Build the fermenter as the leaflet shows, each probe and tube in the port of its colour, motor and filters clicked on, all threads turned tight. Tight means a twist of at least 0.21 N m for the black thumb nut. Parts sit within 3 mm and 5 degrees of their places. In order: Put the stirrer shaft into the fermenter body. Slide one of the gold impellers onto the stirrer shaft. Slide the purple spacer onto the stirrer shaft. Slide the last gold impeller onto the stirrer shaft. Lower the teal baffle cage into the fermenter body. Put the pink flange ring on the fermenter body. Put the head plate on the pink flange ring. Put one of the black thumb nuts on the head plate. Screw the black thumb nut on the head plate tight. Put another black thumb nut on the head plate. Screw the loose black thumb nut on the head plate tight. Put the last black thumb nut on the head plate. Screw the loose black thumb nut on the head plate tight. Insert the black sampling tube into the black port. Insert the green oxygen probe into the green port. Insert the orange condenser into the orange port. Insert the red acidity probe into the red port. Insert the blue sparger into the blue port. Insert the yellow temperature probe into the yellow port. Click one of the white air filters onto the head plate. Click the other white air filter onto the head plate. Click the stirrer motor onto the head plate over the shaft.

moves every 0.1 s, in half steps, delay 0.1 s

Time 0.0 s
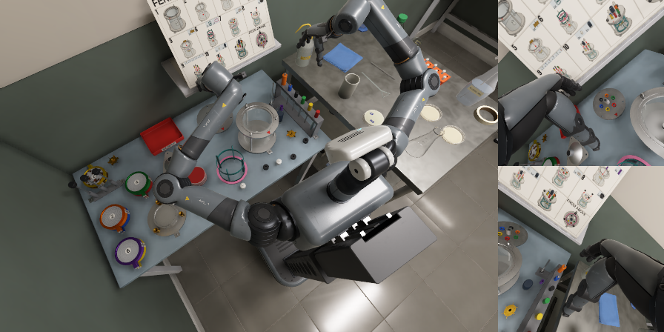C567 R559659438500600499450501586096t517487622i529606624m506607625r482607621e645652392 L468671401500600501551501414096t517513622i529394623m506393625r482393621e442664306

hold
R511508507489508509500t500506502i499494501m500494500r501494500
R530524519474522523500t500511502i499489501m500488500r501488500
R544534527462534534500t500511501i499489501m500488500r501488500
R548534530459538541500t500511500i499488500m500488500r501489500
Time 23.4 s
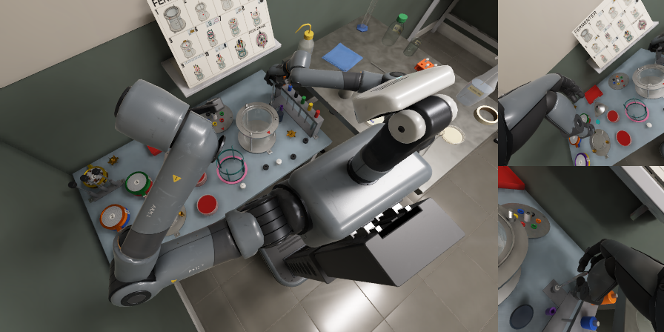C567 R530718454500600500425500566002t517532608i525555609m506544575r487540567e627658396 L461606321500600501551501414059t517491624i527416625m506415625r484414621e443626247

Rt500504500i500496500
Rt500505500
Rt500505500
Rt500505499
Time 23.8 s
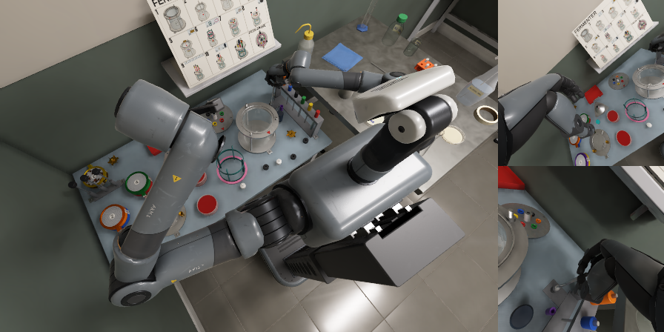C567 R530718454500600500425500566000t517536608i524551609m506544575r487540567e627658396 L461606321500600501551501414059t517491624i527416625m506415625r484414621e443626247

Rt500501498i500497498
Rt501504496i500494496m500500497r500500498
Rt501507495i499491494r500500497
Rm500500497
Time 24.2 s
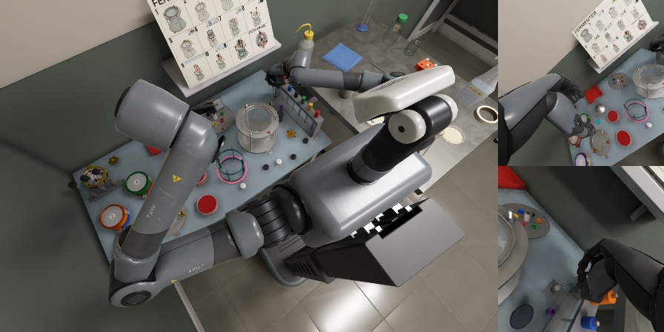C567 R530718454500600500425500566000t518538607i524549608m506544574r487540566e627658396 L461606321500600501551501414059t517491624i527416625m506415625r484414621e443626247

Rt501508497m500500498r500500498
Rt501502499i500500499m500500499
Rt501492501i501512501m500500502r500500502
Rt501485501i502520501m500500503r500500503
Rt501485502m500500503r500500503
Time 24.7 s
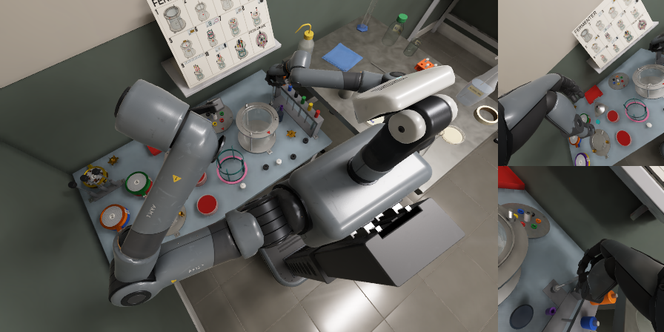C567 R530718454500600500425500566000t517538606i524551608m506544572r487540564e627658396 L461606321500600501551501414059t517491624i527416625m506415625r484414621e443626247

Rt500490501i501511501
hold
hold
hold
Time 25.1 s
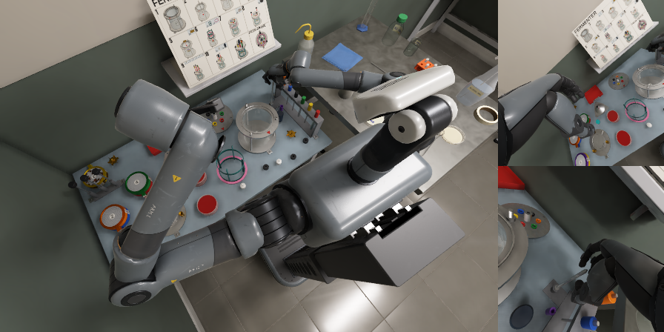C567 R530718454500600500425500566016t518524608i526568609m506544574r487540566e627658396 L461606321500600501551501414059t517491624i527416625m506415625r484414621e443626247

hold
hold
hold
hold
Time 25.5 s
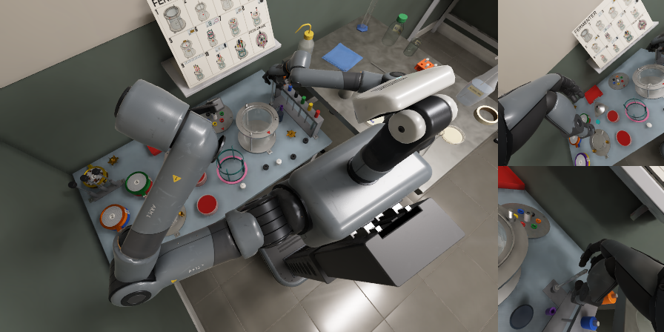C567 R530718454500600500425500566016t518524608i526569609m506544575r487540566e627658396 L461606321500600501551501414059t517491624i527416625m506415625r484414621e443626247

R500484500
R500468500
R500462500
R500466500
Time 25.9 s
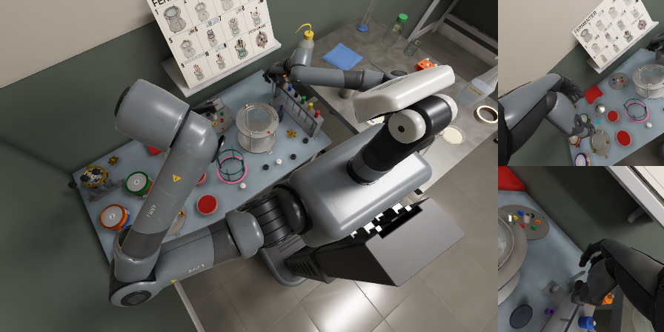C567 R530715454500600500425500566016t518524608i526569609m506544575r487540566e628657396 L461606321500600501551501414059t517491624i527416625m506415625r484414621e443626247

R500480500e503484505
R500494500
hold
hold
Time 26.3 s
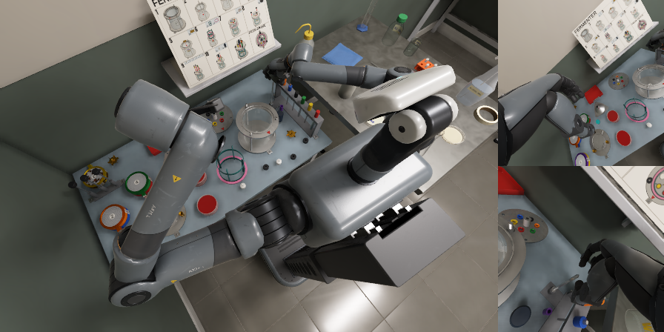C567 R530711454500600500425500566016t518524608i526569609m506544575r487540566e628654397 L461606321500600501551501414059t517491624i527416625m506415625r484414621e443626247

hold
R502514499
R502530499
R502538499
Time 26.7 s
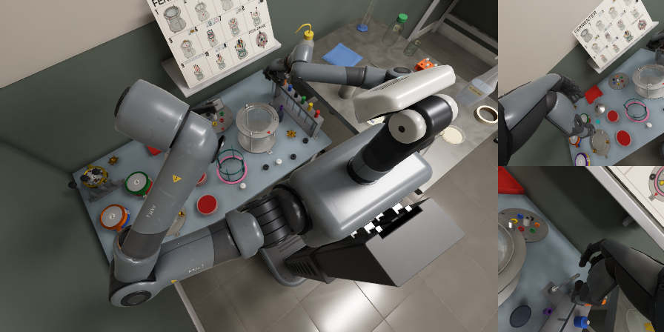C567 R530713454500600500425500566016t518524608i526569609m506544575r487540566e628655397 L461606321500600501551501414059t517491624i527416625m506415625r484414621e443626247

R500534500
R500520500
hold
hold
